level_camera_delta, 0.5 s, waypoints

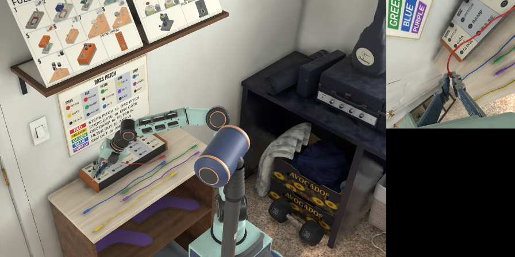R -387 1381 1437, -54 84 1, 82 53 21, 9. Base. Camera 1532, 1 62 78, 100 -1 0

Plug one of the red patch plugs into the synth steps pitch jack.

R469505562557463497491 B500500500
